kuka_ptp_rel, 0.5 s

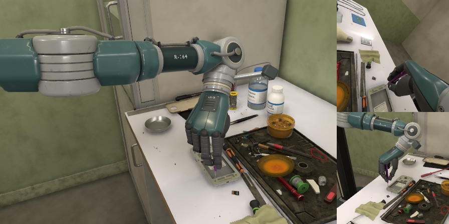R joints 87 24 -103 39 74 -115 147, 619 -339 63, -5 -12 -99, -71 -69 12, 0, tips 15 39 124, 24 55 126, 6 51 125, -10 41 61, -21 40 55. Torso joints 586. Camera 398 -757 447, 26 83 -49, 94 -33 -8

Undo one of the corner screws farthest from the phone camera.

PTP_REL {A1 -0.75, A2 -0.51, A3 0.08, A4 -1.06, A5 -0.26, A6 0.65, A7 -0.25}
